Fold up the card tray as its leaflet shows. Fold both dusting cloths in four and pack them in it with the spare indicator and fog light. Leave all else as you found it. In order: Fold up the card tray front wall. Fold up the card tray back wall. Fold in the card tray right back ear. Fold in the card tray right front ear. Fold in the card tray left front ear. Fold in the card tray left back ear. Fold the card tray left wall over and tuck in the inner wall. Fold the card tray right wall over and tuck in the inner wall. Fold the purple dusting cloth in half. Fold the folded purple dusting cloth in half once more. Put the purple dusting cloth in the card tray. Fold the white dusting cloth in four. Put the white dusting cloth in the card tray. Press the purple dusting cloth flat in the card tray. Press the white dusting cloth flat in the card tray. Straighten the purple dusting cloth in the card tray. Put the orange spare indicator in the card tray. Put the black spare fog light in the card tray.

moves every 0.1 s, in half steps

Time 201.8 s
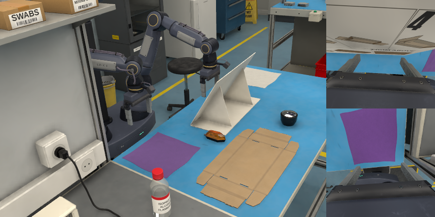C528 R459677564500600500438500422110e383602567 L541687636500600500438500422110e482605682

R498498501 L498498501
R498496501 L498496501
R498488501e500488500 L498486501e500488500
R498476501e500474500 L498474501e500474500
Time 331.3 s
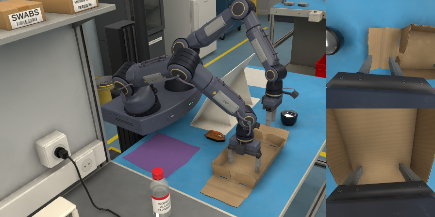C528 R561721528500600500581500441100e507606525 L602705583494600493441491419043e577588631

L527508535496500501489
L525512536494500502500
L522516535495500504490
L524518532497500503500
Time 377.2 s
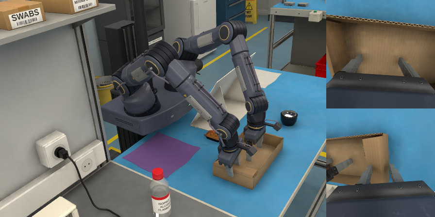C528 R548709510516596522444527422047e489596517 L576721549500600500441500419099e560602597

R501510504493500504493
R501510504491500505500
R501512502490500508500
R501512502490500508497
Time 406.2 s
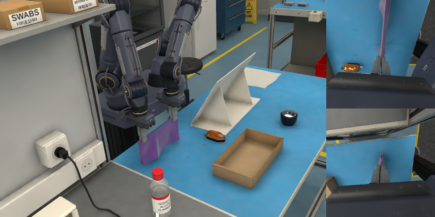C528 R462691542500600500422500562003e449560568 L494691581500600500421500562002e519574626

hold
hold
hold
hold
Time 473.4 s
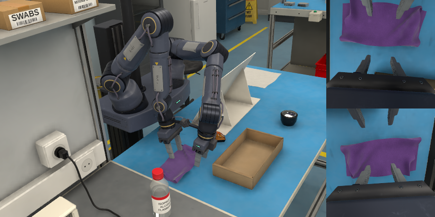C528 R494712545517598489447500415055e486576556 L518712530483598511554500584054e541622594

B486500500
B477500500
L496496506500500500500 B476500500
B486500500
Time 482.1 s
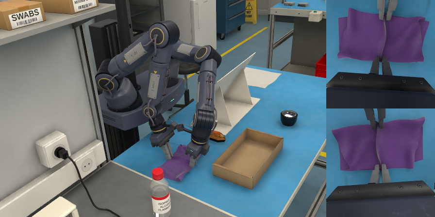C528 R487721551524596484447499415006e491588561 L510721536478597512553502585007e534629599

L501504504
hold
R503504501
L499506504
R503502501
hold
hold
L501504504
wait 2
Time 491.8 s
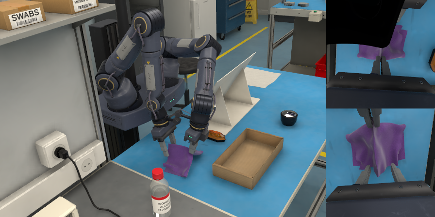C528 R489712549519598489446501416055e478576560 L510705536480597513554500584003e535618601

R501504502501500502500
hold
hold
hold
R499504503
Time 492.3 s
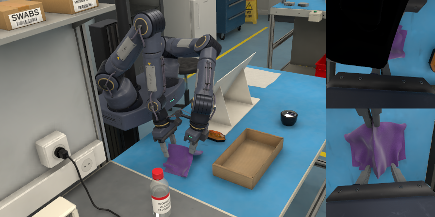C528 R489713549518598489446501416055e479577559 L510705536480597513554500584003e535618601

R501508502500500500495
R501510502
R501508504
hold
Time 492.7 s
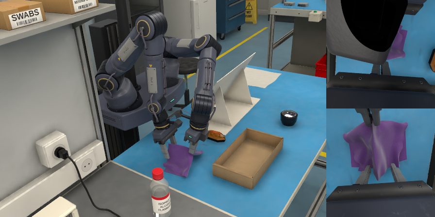C528 R489715549518598489446501416054e481579559 L510705536480597513554500584003e535618601

R501500502
hold
R499498503500500500488
R499498503
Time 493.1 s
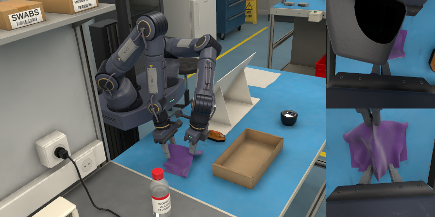C528 R489715549518598489446501416038e481579559 L510705536480597513554500584003e535618601

hold
hold
R499500503498500501490
R499500503498500501490
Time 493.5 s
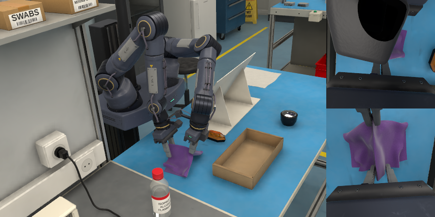C528 R489715549518598489446500416028e481579559 L510705536480597513554500584003e535618601

R499498503500500500497
hold
hold
hold
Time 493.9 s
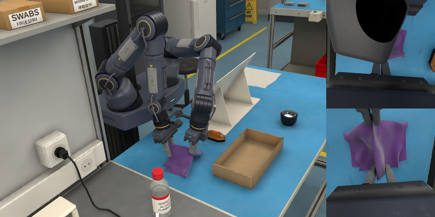C528 R489715549518598489446501416025e481579559 L510705536480597513554500584003e535618601

R501500502500500500490
hold
R499498503500500500497
R499498503
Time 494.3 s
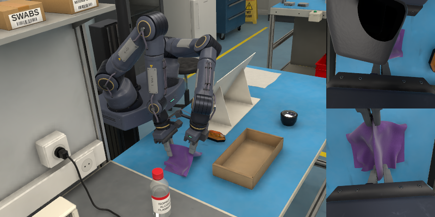C528 R489715549518598489446501416014e481579559 L510705536480597513554500584003e535618601

R499498503500500500493
R499498503500500500493
R499498503500500500495
R499500503500500500495
R501500502500500500495
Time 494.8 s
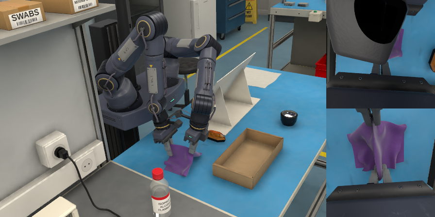C528 R489715549518598490446501416010e481579559 L510705536480597513554500584003e535618601

hold
hold
R498498501
hold
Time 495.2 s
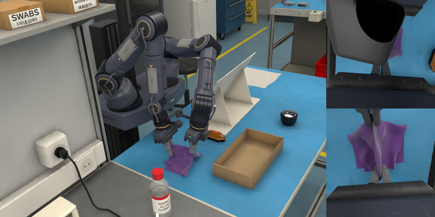C528 R489715549518598490446501416008e481579558 L510705536480597513554500584003e535618601

hold
hold
R499494504 L501494502
R501488504 L501490504
R501480504 L499482504
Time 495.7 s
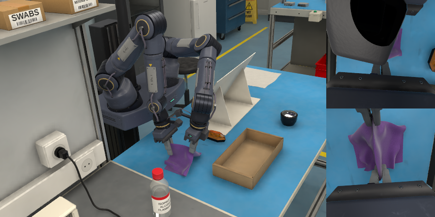C528 R490714549518598490446501416008e480578559 L511703537480597513554500584003e535617601

R501474504 L499476504
R501468504 L499470504
R501466504 L502470506
R501468504 L502472506
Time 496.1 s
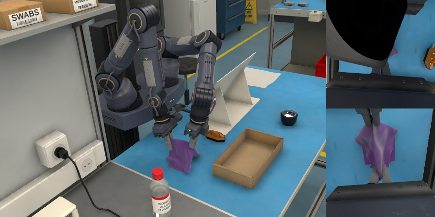C528 R490707549518598490446501416008e474572561 L511698537480597513554500584003e535614602

R502468506 L502472506
R502468506 L502470506
R501468504 L499470504
R501470504 L499472504
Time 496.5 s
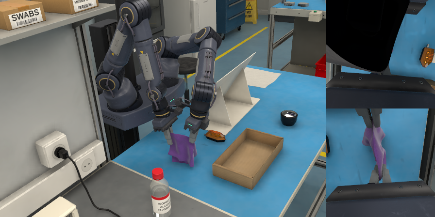C528 R490701550518598490446501416008e467567564 L511692538480597513554500584003e535611604

R503470503 L502474506
R501476504 L502480506
R501484504 L501486504
hold
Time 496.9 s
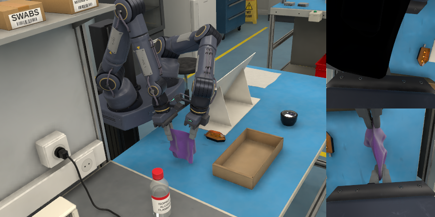C528 R491696550518598490446501416008e462564566 L512688538480597513554500584003e536608605

hold
hold
hold
hold
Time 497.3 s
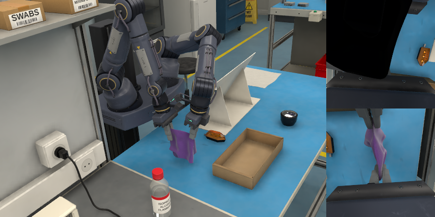C528 R491696550518598490446501416008e462564566 L512688538480597513554500584003e536608605

hold
R501494504498498501500 L502494506500498500500
R504488507 L508490510500496500500
R510480511500496500500 L514480516498494501500
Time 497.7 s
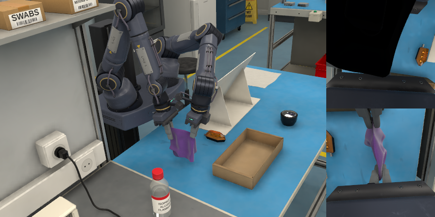C528 R491696551518598489447500415008e461563568 L512687539480597513553500585003e536607606

R518474515500492500500 L518474521498494501500
R521470518500492500500 L520468523500492500500
R519468519500492500500 L523468524500492500500
R518468517499492498500 L523468524500492500500
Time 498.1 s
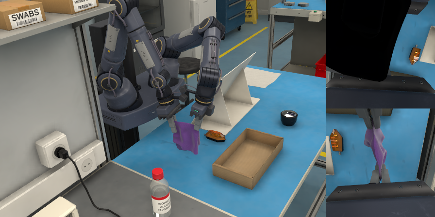C528 R496689554518598491452501412005e456560571 L517681544479597511548501588003e540602611

R518470517500492500500 L523470524500492500500
R518470517500492500500 L523470524500492500500
R518470517500492500500 L521470525500492500500
R513478514500494500490 L515476518500494500500
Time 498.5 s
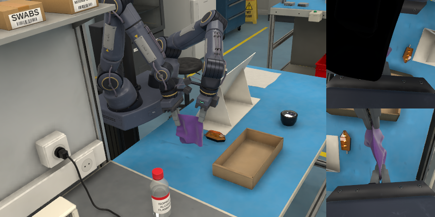C528 R500683557519598492458500409005e451558573 L522675548479597509542501591003e543597617

R508486510500496500500 L510486511
L504494505
L501496502500498500500
R499498503
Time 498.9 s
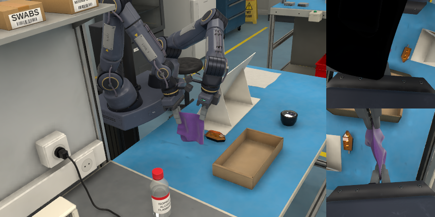C528 R500682558519598492459501409005e450557573 L523674549478597509541500591003e544596619

L501498502500500500500
hold
hold
hold
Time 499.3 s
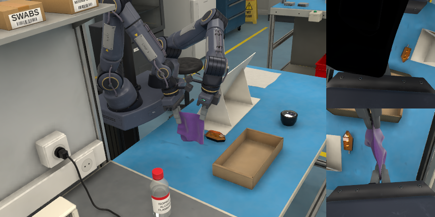C528 R501682558519598492459501409005e450557573 L523674549478597510542500591003e544596619

hold
hold
R496500501
hold
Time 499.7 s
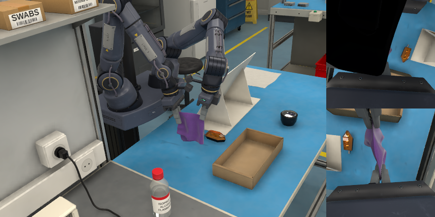C528 R500682558519598492459501409005e450557573 L523674549478597510542500591003e544596619

hold
hold
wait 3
B502500500
B510501500
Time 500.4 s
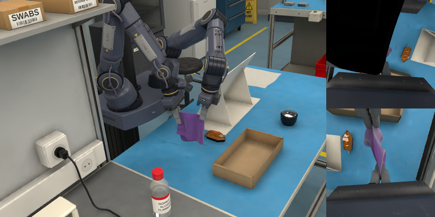C528 R500682558519598492459501409005e450557573 L523674549478597510542500591003e544596618

B525502500
B540503500
L506502498 B548504500
B547504500
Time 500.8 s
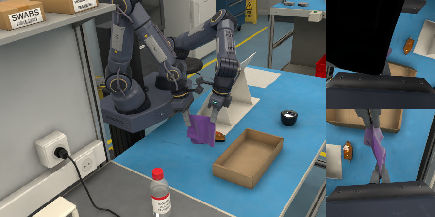C528 R513682549519598492459501409005e462557565 L535674541478597510542500591003e556596610

B537503500
B525502500
hold
hold
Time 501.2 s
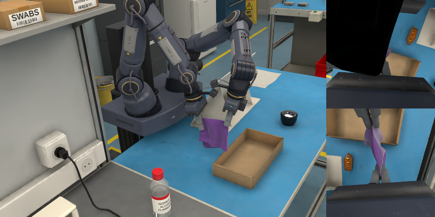C528 R522682543519598492459501409005e471557559 L545674534478597510542500591003e565596604

hold
hold
hold
L501498502
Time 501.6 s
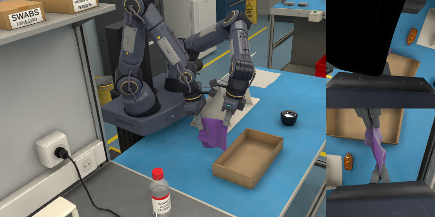C528 R522682544519598492459501409005e471557559 L544674535478597510542500591003e565596604

L497496503
hold
hold
R499498503
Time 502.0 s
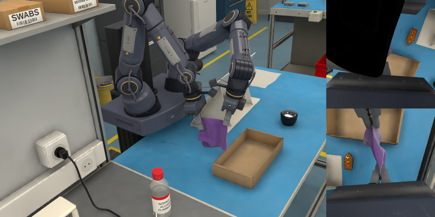C528 R522682544519598492459501409005e471557559 L544674535478597510542500591003e565596604

hold
hold
R500498500500496500500 L501498502500498500500
R501498497500494500500 L503498503500494500500
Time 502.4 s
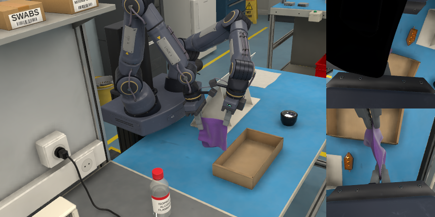C528 R522682544519598492460501409005e471557559 L544674535478597510541500591003e565596604

R502500495500488500500 L508500506500486500500
R504500494500480500500 L511500509500480500500
R508500491499476498500 L514500510500476500500
R509500490499472498500 L517500511500472500500
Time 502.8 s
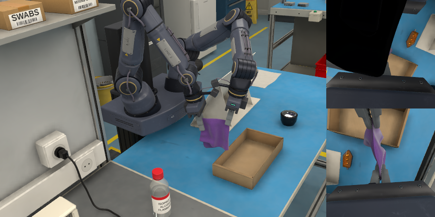C528 R523682542520598495471501404005e470558555 L546674536477597507529500596003e567594607

R511500488500472500500 L517498511500472500500
R511498488500472500500 L515498512500472500500
R511498488500472500500 L515500512500472500500
R511500488500472500500 L515500512500472500500
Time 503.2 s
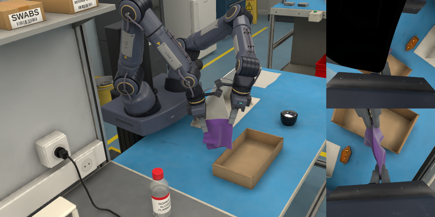C528 R525682539521598498489501401005e469560548 L549674538476597503511500599003e568592611

R511500488500472500500 L515500512500472500500
R513500487499472498500 L513498513499472498500
R513500489499472498500 L511498513499472498500
R513500489500470500500 L513498513500472500500
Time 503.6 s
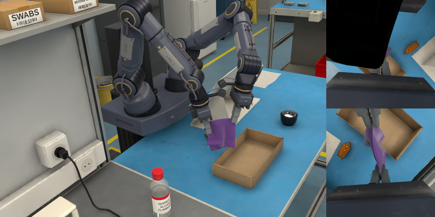C528 R528682536521598503512501401005e469563543 L552674540477597497488500599003e569589615

R514500487500470500500 L512500511500470500500
R514500485500472500500 L510500509500472500500
R514500485500472500500 L507500508500472500500
R513500483500472500500 L506500506500472500500
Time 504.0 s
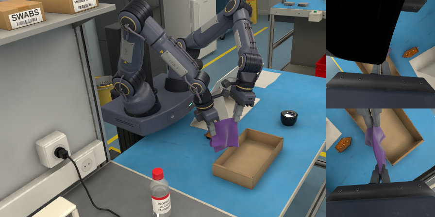C528 R532683533520598508533501406005e470566537 L555675542477597492467500595003e569586619

R513500483499472498500 L506498504500472500500
R513500483499470498500 L504498505500470500500
R513500483500472500500 L502500506500472500500
R515498482500472500500 L504500505500472500500
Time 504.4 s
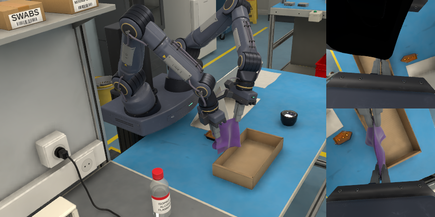C528 R534683529519598511550501413005e471569532 L555675542479597488450500587003e567583621

R516500484500472500500 L504500505500472500500
R516500484498472501500 L501498504500472500500
R516500484497472499500 L499498504499472498500
R516500484499472498500 L501500504500472500500
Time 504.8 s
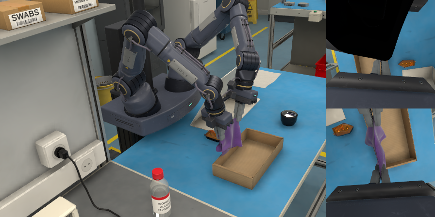C528 R539683525515598515568500427005e473573528 L556675543483597483432501573003e565580622

R514500487500474500500 L501500502500474500500
R513500489500480500500 L501498502500480500500
R508498493500486500500 L499498504502486499500
R505498496500490500500 L499498503502490499500
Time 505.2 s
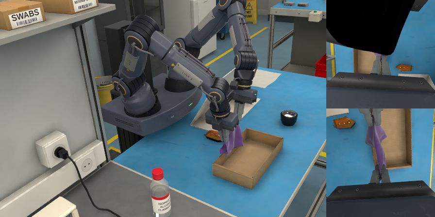C528 R541683522513598517578501438005e474576525 L556675543485597481422500562003e563578622

hold
hold
hold
hold
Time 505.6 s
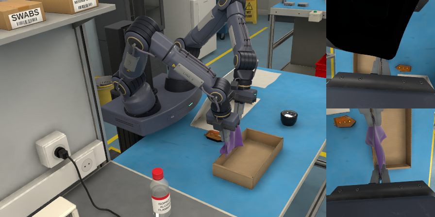C528 R542683522513598518580501440005e475576524 L556675542486597481420500560003e563578622

hold
hold
R497500503 L498502505
R495504504 L498506505
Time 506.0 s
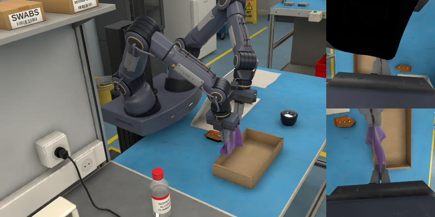C528 R542683522513598518580501440005e475576525 L556675543486597481420500560003e563578622

R494510506 L494510506
R492514509498498501500 L492514507
R491518510 L492518507
R491522511 L492522509498498501500
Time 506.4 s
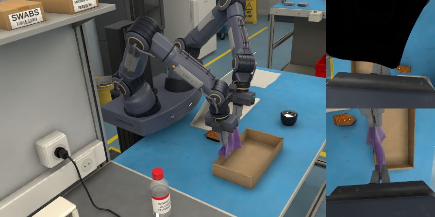C528 R540687523512598517581500441005e475577524 L555678543486597481420500560003e563579621

R492526509 L492526507
R494526506497500499500 L493526504
R495528504 L495528504
R497528503 L495528504
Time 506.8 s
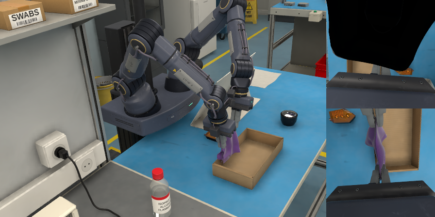C528 R539692524512598516581500441005e478579523 L554684544486597480420500559003e564581619

R497526503 L497526503
R497524503 L499526503
R501520502501498502500 L503522501
R506516498 L508516497
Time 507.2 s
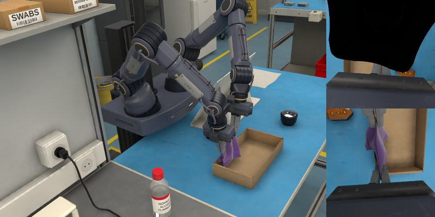C528 R539698525512598516581500441005e480582522 L554690544486597480420500559003e565583617

R512512492503500503500 L514512491
R515510489504500505500 L520510485
R517508488504500505500 L522510484
R516508490504500505500 L521510487
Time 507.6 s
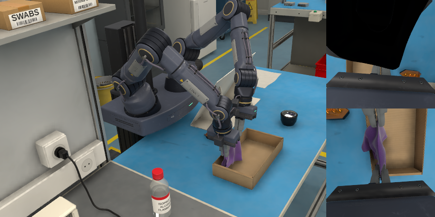C528 R542701522509598519581504441005e484586519 L558693541485597480420500559003e567587615

R515508493504500505500 L519508487500500500500
R514508491504500505500 L519508487
R512506492504500505500 L518508490501500502500
R511504494504500505500 L516508490
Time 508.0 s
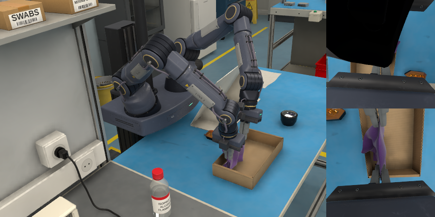C528 R545702520506597522580508441005e487590518 L561695539485597481420500560003e568591613

R508502497 L511506494
R504500499501500502500 L506502498
R500500500 L502498499
hold
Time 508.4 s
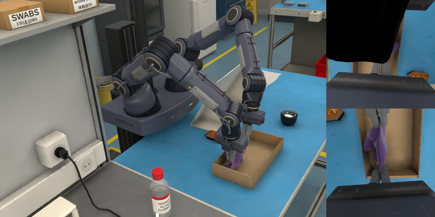C528 R546703519503597523580511441005e488592517 L563696537484597481420499560003e569592612

hold
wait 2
R500498500 L501500502
R502500499501500502500 L504502499
R506504498503500503500 L509506495503498501500
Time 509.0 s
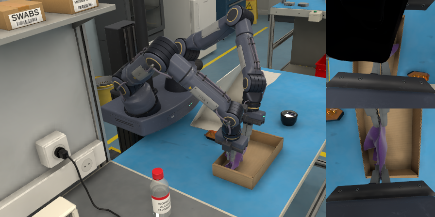C528 R547703519503597523580511441005e489592517 L564696537484597481420499560003e569593612

R509508495503500503500 L513510494
R510510492504498505500 L516512490
R511510494504498507500 L516514490
R513510494504500507500 L518516490500500500500
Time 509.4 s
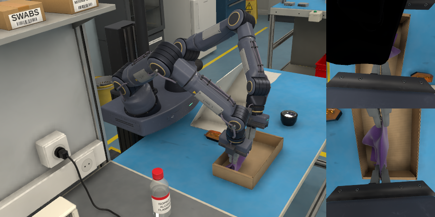C528 R549706517499597526580516442005e492597516 L567699535484597482419498559003e571597610

R512512492504500505500 L518516490
R510512492504500505500 L516518490
R510512492504500507500 L514518491500500500500
R510514492504500507500 L516520490501500502500
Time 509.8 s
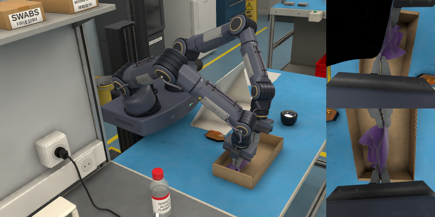C528 R552708515495595529579522443005e496603515 L570703532483597482419497559003e572602607

R508514493504500505500 L516518490
R509514495504500505500 L514520491
R509514495504500507500 L512520492
R509514495504500507500 L513522494502500499500
